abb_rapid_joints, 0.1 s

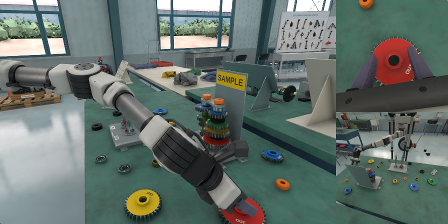R joints 33 87 105 56 129 64 -84, 708 -633 48, 65 -26 -72, -37 -93 1, 52. Torso joints 640. Base. Camera 382 -800 389, 56 75 -35, 79 -61 -3
MoveAbsJ [33.2,87.0,105.1,56.0,129.5,63.7,-84.0], vmax, fine, tool0;
g_MoveTo 52.1;
Set_torso [640.4];
Set_base [0.0,0.0,0.0];

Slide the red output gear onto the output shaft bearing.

MoveAbsJ [33.7,86.0,105.5,54.5,130.0,62.5,-83.9], vmax, fine, tool0;
Set_base [0.0,-0.1,0.0];
